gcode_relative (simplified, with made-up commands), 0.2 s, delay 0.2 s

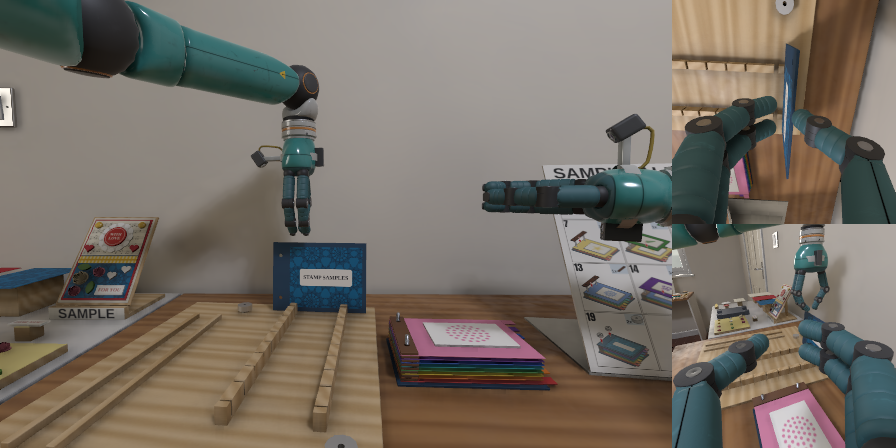R 601 124 214, -21 98 0, 98 21 0, 25, tips 0 -22 145, 12 21 147, -12 21 147. L 607 439 166, 1 -1 -100, 87 49 0, 13, tips 0 16 146, 12 -14 147, -12 -14 147. Base. Head 36 4. Camera 172 53 212, 81 58 -8, 58 -81 0

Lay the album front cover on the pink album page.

T1 G91 G1 X0.0 Y0.0 Z0.0 A0.0 B0.0 C0.0 S25.2
T2 G91 G1 X2.3 Y2.8 Z-13.9 A0.0 B0.0 C0.0 S12.6
